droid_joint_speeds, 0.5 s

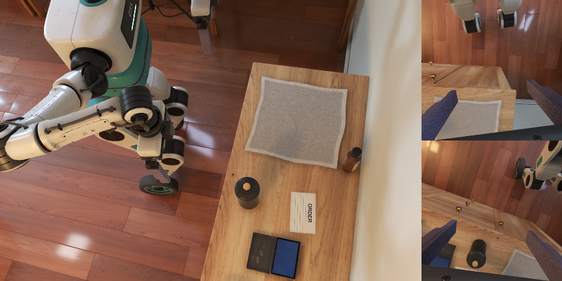R joints 26 123 -7 114 126 -96 16, 284 -434 308, 0 0 -100, 0 100 0, 128. L joints 124 9 -95 91 123 -90 81, 371 -23 288, 0 0 -100, 0 100 0, 128. Torso joints 339. Base. Camera 534 -810 1207, -14 41 -90, 99 4 -13

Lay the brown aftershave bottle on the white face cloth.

[0.00, 0.00, 0.00, 0.00, 0.00, 0.00, 0.00, 0.00, 0.00, 0.00, 0.00, 0.00, 0.00, 0.00, 0.00, 0.00, 0.000, 0.055, -0.004, -0.321]
